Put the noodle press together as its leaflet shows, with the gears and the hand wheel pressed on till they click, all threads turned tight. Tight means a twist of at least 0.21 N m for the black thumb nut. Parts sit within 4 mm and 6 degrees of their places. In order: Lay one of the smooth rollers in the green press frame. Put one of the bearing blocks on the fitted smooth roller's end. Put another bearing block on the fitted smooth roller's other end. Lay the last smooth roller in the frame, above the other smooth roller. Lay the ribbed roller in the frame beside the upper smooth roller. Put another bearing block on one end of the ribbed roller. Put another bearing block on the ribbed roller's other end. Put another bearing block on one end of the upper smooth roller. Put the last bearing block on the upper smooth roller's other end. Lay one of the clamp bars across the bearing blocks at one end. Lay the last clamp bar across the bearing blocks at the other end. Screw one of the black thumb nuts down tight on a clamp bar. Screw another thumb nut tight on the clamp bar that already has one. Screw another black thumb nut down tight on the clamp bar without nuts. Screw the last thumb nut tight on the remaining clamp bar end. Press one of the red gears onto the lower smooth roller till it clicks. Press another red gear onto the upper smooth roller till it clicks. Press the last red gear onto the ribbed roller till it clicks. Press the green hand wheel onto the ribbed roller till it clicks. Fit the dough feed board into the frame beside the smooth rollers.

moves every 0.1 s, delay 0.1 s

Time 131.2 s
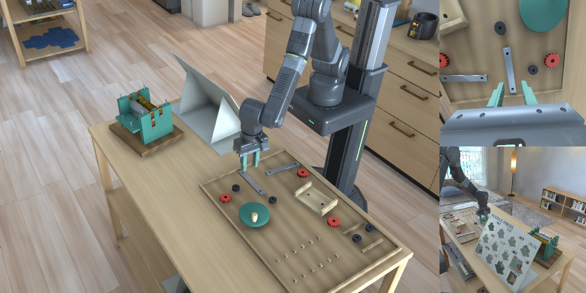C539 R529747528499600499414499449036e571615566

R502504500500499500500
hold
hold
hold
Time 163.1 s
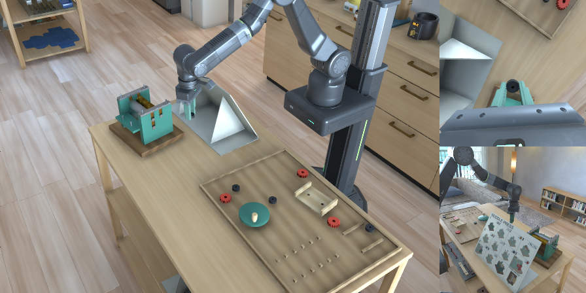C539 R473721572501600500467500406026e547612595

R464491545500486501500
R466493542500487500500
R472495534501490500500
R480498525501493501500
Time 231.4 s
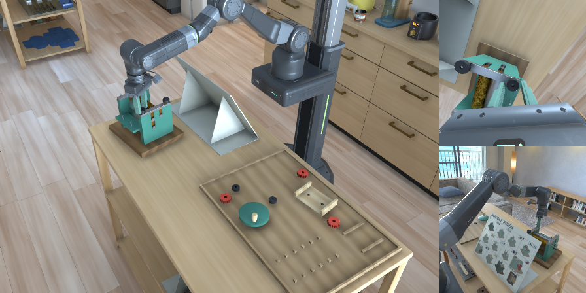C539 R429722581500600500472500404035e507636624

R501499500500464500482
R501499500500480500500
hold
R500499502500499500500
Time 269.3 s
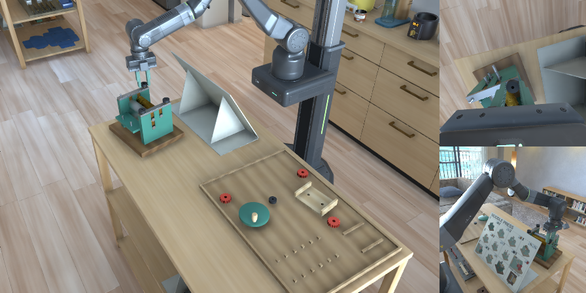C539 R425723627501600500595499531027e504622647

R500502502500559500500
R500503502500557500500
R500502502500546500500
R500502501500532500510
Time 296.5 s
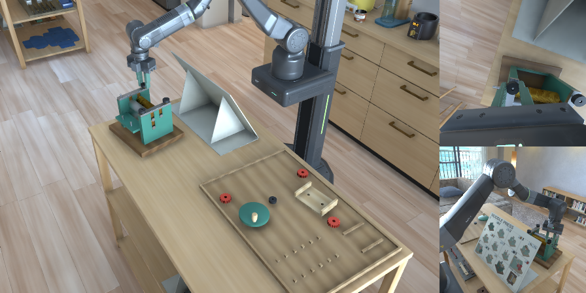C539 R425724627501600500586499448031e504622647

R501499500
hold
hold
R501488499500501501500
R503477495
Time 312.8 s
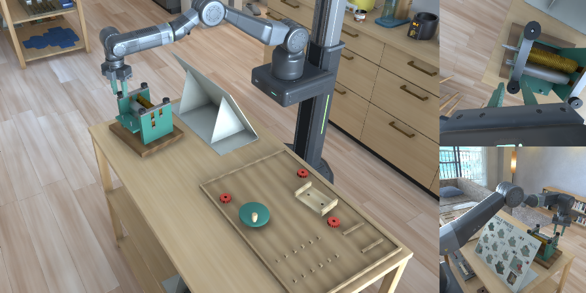C539 R404723609500600500589500455035e491647637

R501499500500442500500
R501499501500442500500
R501499501500442500500
R501499500500443500500
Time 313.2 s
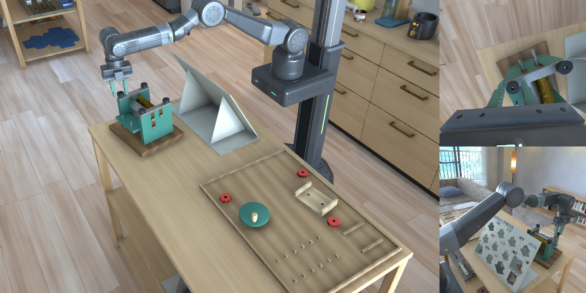C539 R404723609500600500587500550035e491647637

R501499500500443500500
R502499500500442500500
R502499501500442500500
R501499501500442500500
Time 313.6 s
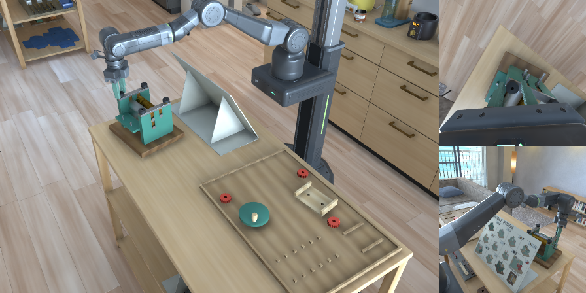C539 R404723609501600500518500598035e491648636

R501499501500442500500
R501499500500442500500
R501499500500442501500
R501499500500442501500
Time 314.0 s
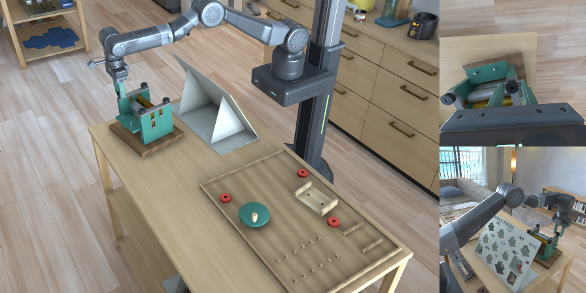C539 R404723609501600500435500576035e491648636

R501499500500443500500
R501499500500443500500
R501499501500442500500
R501499501500442500500
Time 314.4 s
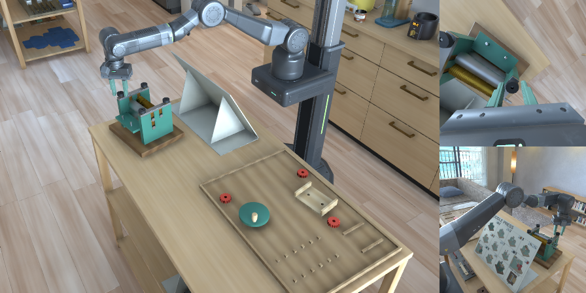C539 R404723609500600500400500500035e491648636

R501499500500442501500
R501499500500442501500
R501499500500442500500
R501500500500444500500
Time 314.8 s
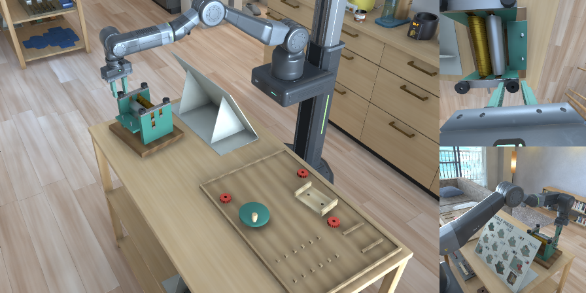C539 R404723609500600500436500423035e491647636

R501500500500453500500
R502498501500464501482
R501499501500480501500
hold
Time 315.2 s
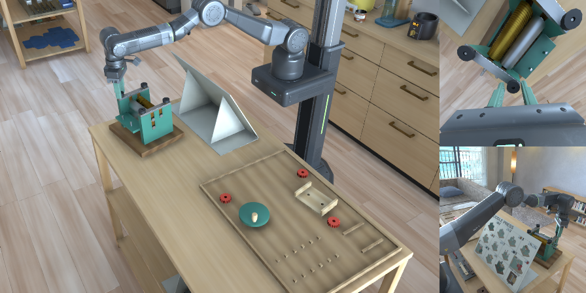C539 R404723609499600500495500400035e491647637

R501500500
hold
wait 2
R502500501500500499490
hold
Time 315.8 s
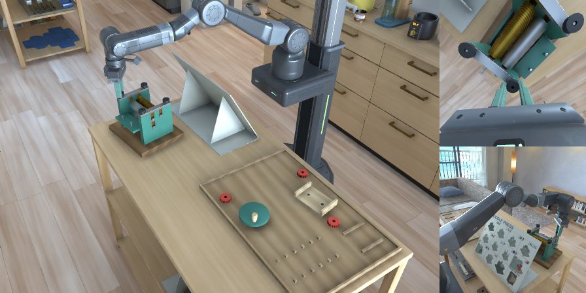C539 R404723609499600499497499400025e491647637

R502500501501500500500
hold
hold
hold
R502500501500525500500
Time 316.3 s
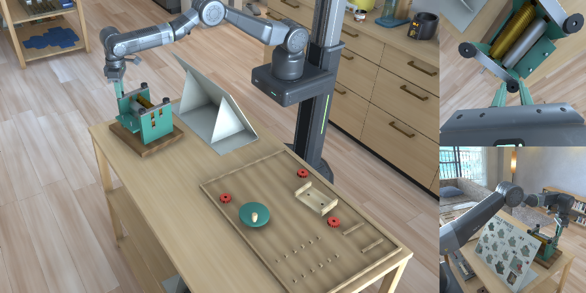C539 R404723609499600500497500400025e491647637

R502500501500549500500
R502500501500558499500
R502500501500559499500
R502500501500559500500
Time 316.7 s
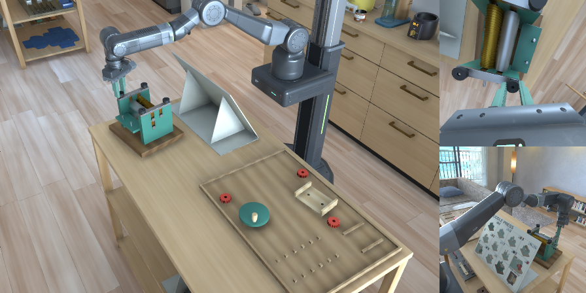C539 R404723609499600500443500418025e491647637

R501500501500558500500
R501500501500558499500
R501500500500559500500
R501500500500559500500
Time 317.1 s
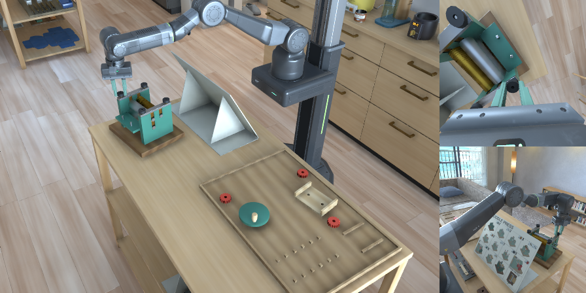C539 R404723609500600501400500492025e491647636

R501500500499558500500
R500500500499558500500
R500500501499559500500
R500500501499559500500
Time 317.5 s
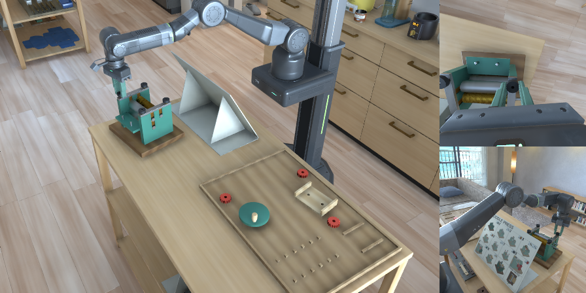C539 R404723609500600501431500572025e491648636

R500500501500558500500
R500500501500558500500
R500500501499559501500
R500500501500559501500
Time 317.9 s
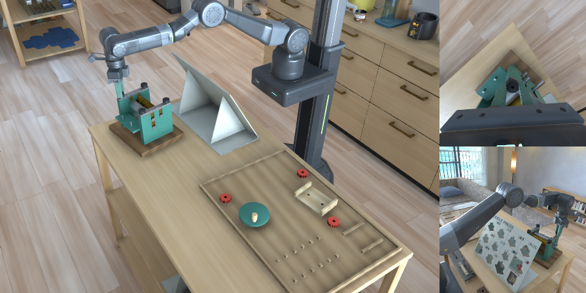C539 R404723609501600500512500599025e491648636

R500500501500558500500
R500500502500558501500
R500500502500559501500
R500500502500559500500
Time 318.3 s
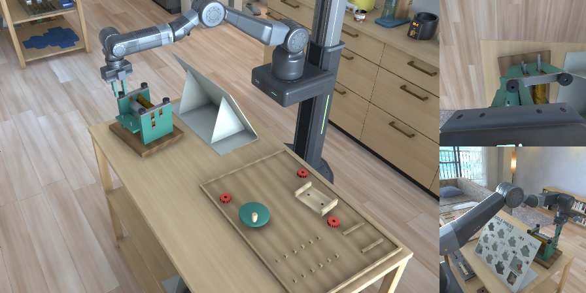C539 R404723609501600500584500554025e491648636

R500500502500559501500
R500500502500558501500
R501500502500556500500
R501500502500545500500
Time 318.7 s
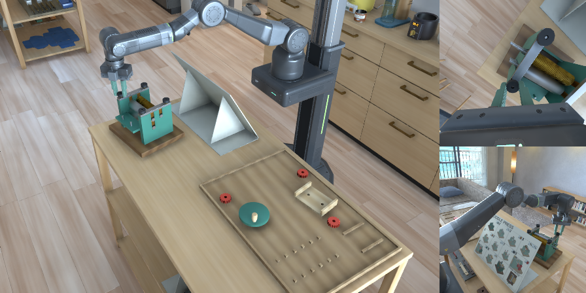C539 R404723608500600499595500469025e491647636

R501500502500531500510
R501500502500517500500
hold
hold
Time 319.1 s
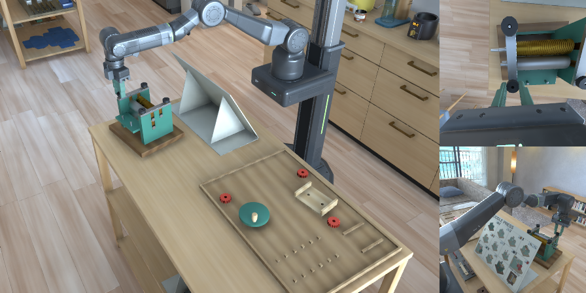C539 R404723609500600499568500427025e491647636

R501499501500496500500
R501499500500475500500
R501499500500453500500
R501499500500444500500
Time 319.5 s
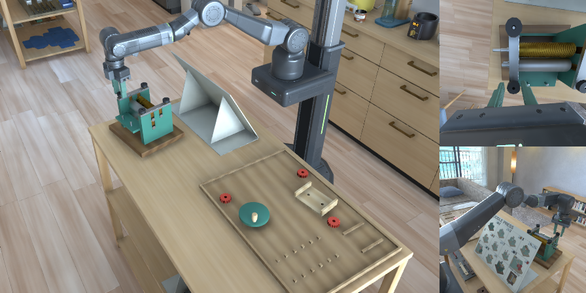C539 R404723609500600500573500432035e491647637

R501499500500443501500
R501499500500442501500
R502498500500442500500
R502499501500442499500
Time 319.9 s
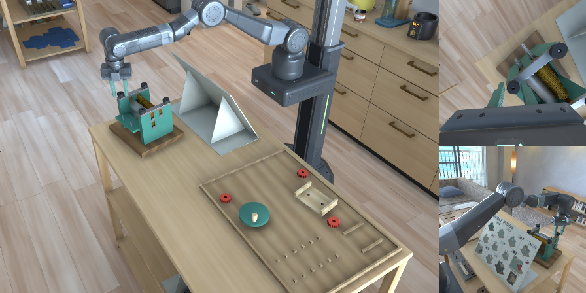C539 R404723609500600500598500519035e491647637

R501500501500442500500
R501499501500442500500
R501498500500443500500
R501499500500443500500
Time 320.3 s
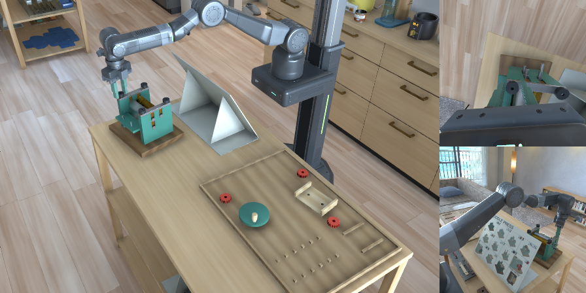C539 R404723609501600500548500588035e491647637

R501500500500442500500
R501499500500442500500
R501499500500442500500
R502499501500442500500
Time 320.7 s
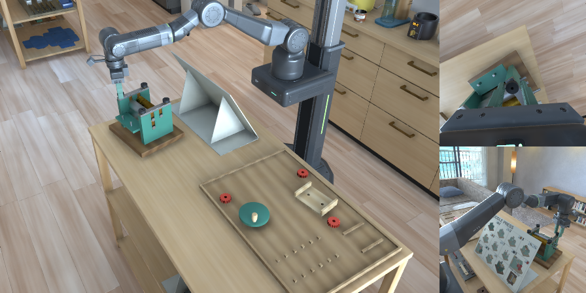C539 R404723609501600500464500593035e491648636

R502499501500442501500
R501499501500442501500
R501499500500442500500
R501500500501443500500
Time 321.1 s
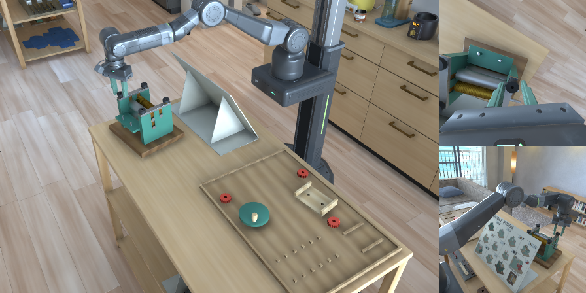C539 R404723609500600500405500532035e491647636

R501499500500443500500
R501498500500442500500
R501499501500442501500
R501499500500442501500
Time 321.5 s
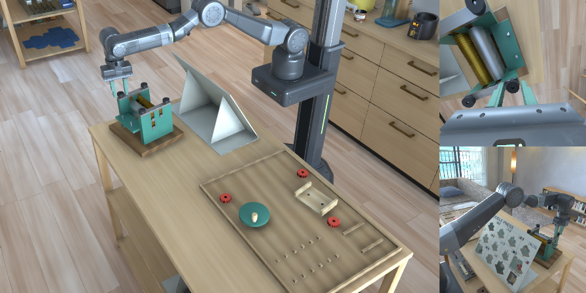C539 R404723609500600500415500448035e491648636

R501499500500444500500
R501500500500453500500
R501500501500464500482
R501498501500480500500
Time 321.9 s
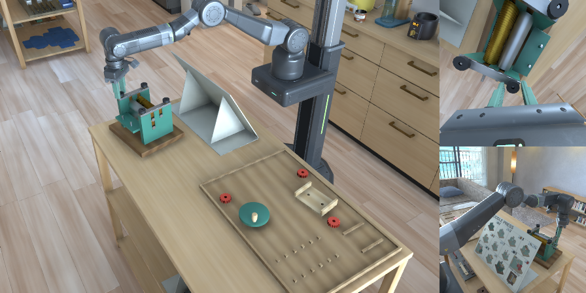C539 R404724609500600500479500402035e491647636

hold
hold
R502499501500500500500
hold
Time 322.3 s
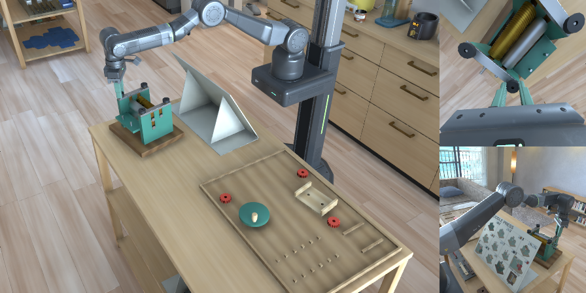C539 R404723609500600500497500400025e491647636

hold
R501499501500525500500
R501499501500549500500
R501500501500558500500
R501500501500559500500
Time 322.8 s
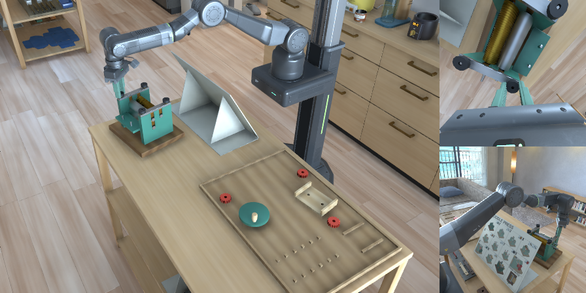C539 R404723609500600500462500408025e491647636

R501500501500559500500
R501500501500558500500
R501500501500558500500
R501500501500558500500
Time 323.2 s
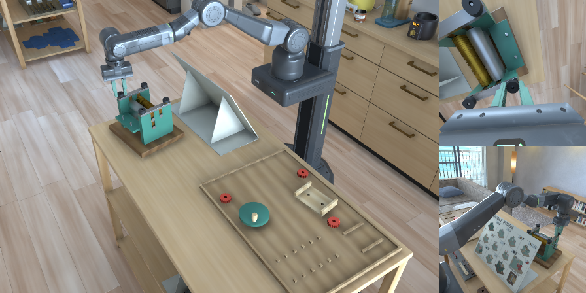C539 R404723609500600500408500461025e491647636

R501500501500559500500
R501500501500559500500
R501500501500558500500
R500500501500558500500
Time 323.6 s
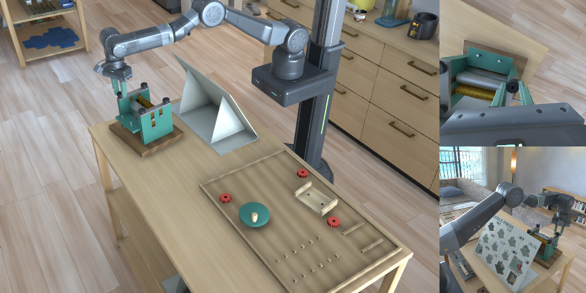C539 R404723609500600501417500556025e491647636

R500500501500559500500
R500500501500559500500
R500500501500558500500
R500500501500558500500
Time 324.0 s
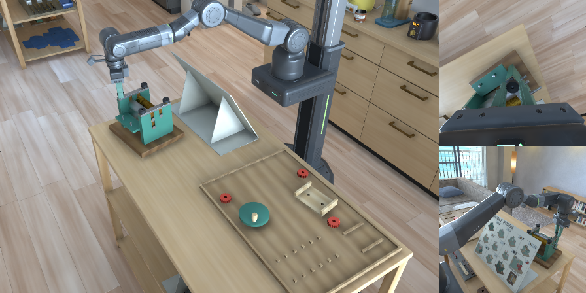C539 R404724609501600500490500600025e491648636

R500500501500559500500
R500500502500559500500
R500500502500558500500
R500500502500558500500
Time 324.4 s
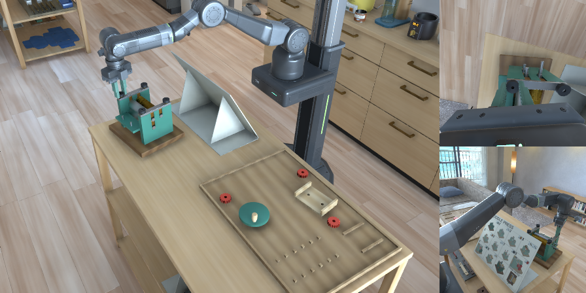C539 R404724609501600500571500571025e491648636

R500500502500559500500
R500500502500559500500
R501500502500558500500
R501500502500556500500
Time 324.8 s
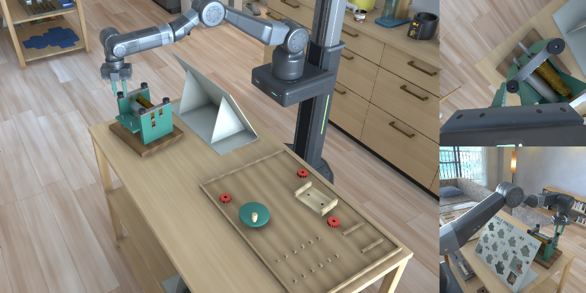C539 R404724609500600499600500501025e491647636

R501500502500545500500
R501500502500532500510
R501500502500517500500
hold
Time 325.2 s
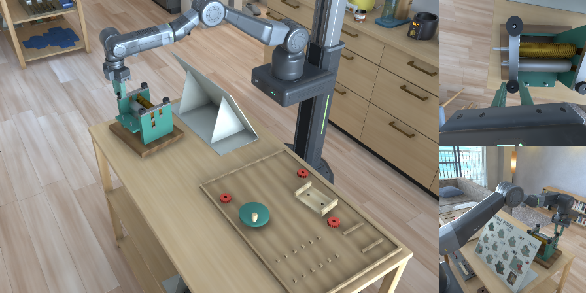C539 R404724609500600500571500430025e491647636

hold
R501499500500496500500
R502499500500476500500
R502499500500454500500
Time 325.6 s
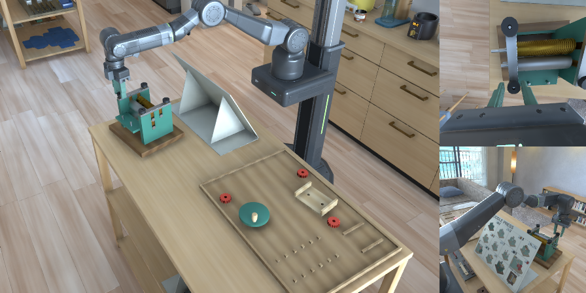C539 R404724609500600500570500428035e491647637

R501498500500444500500
R501499500500442500500
R501500500500442500500
R501499501500442500500
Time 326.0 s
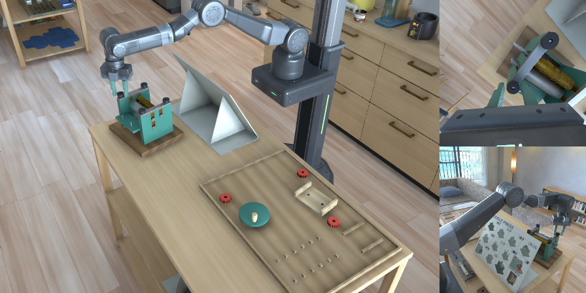C539 R404724609500600500600500497035e491647636

R501499501500442500500
R501499500500442500500
R501499500500442500500
R501499500500442500500
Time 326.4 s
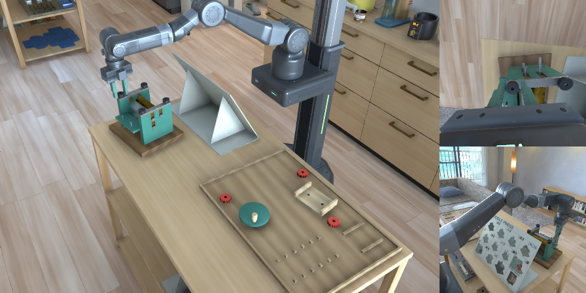C539 R404724609500600500566500575035e491648636

R501499501500442500500
R501499501500442500500
R502499500500443500500
R502499500500443500500
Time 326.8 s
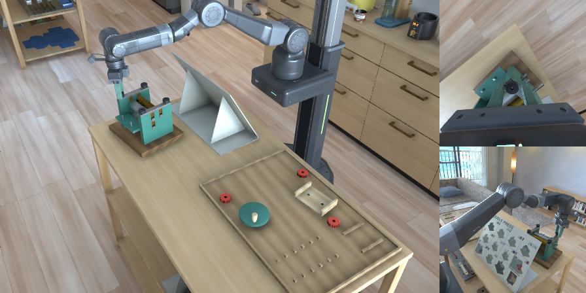C539 R404724609501600500485500599035e491648636

R501499500500442500500
R501499501500442501500
R501499501500442501500
R501498500500442500500
